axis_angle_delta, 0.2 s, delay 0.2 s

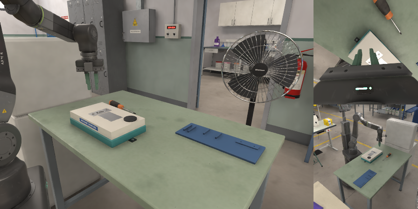R 414 256 149, 2 0 -100, 90 -43 2, 22. Base. Camera 200 -625 371, 50 80 -33, 85 -53 1

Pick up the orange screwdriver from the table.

position: 1.2 1.1 -0.3; rotation: -0.22 0.01 0.98 17.4; gripper: 5.5
